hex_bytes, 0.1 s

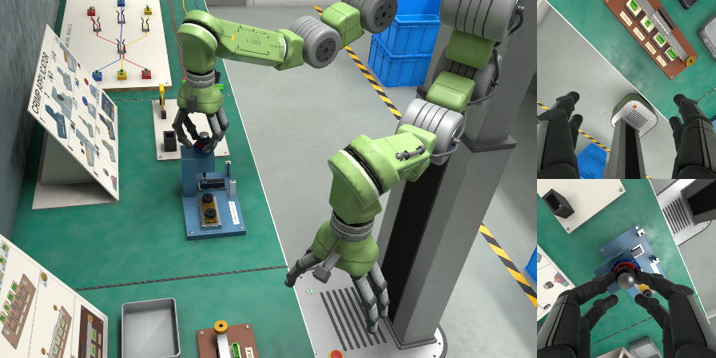R -102 712 1011, 0 100 0, 95 0 -31, 26, tips 19 -22 147, 18 21 146, -18 20 147, -18 -21 146. L 155 684 567, 0 100 0, -82 0 57, 126, tips 18 74 147, 18 -74 147, -18 -74 147, -18 74 147. Base. Camera 1681, 4 62 78, 100 -7 0

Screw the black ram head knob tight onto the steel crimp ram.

800800800800800800CFF8008008008008198028007E3801800819800800800800800800800000800800800800800800800800800800800800800800800
